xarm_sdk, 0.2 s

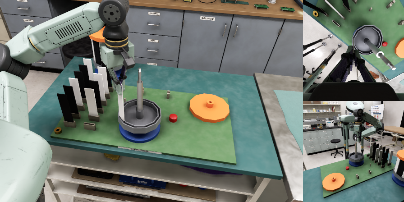R 592 -121 238, 1 1 -100, 74 -67 0, 3. Base. Camera 43 -368 693, 73 19 -65, 27 -96 3
arm.set_servo_cartesian([592.2, -120.5, 238.0, -180.0, -0.5, 48.0])
arm.set_gripper_position(23)
base.move(0.0, 0.0, 0.0)

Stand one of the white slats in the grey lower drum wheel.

arm.set_servo_cartesian([592.1, -120.8, 224.6, -180.0, -0.5, 48.0])
arm.set_gripper_position(3)
